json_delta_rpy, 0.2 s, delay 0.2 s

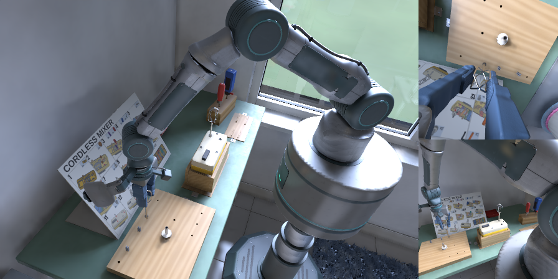R 581 259 915, -1 0 -100, 13 99 0, 27. Base. Camera 351 767 1661, 8 -75 -66, -97 -20 10

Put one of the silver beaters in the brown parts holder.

{"arm": {"position": {"x": -0.2, "y": 0.7, "z": -5.1}, "grip": 0.00}}
